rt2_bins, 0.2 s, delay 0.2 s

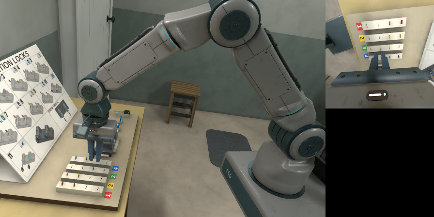R 593 -115 903, 0 0 -100, 98 -21 0, 9. Base. Camera 572 464 1390, -23 -85 -47, -97 19 14

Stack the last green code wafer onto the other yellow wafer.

0 128 129 126 128 128 128 233 128 128 128
